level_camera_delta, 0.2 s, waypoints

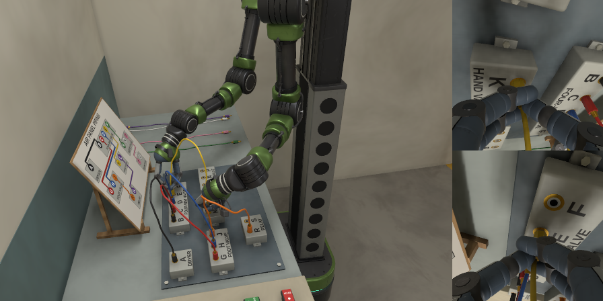R -242 745 948, 1 86 -52, 89 23 39, 0, tips 0 -1 141, 12 -2 143, -12 5 145. L -104 749 839, -35 86 38, -91 -22 -34, 0, tips 0 3 142, 12 1 142, -12 -9 146. Base. Camera 822, -3 54 84, 100 6 0

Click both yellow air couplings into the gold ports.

R506498492502500499500t500524484i500483489m500477488 L500500500498500500501t500475483i500515491m500525487 B500500501
